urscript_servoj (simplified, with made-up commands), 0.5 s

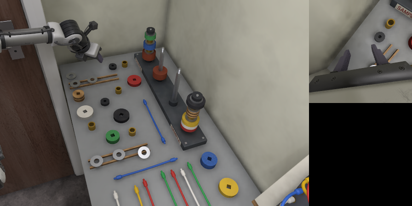R joints -78 94 101 96 -69 -54 134, 811 310 866, 51 18 -84, 33 -95 0, 58. Torso joints 625. Base. Camera 250 -369 1555, 57 36 -74, 61 -79 8
servoj([-1.3559, 1.6391, 1.7617, 1.6746, -1.2129, -0.9436, 2.3339])
rq_move(120)
set_torso([0.625])
set_base([0.000, 0.000, 0.0000])

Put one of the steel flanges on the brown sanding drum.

servoj([-1.3377, 1.6522, 1.7640, 1.7283, -1.0812, -1.1220, 1.9138])
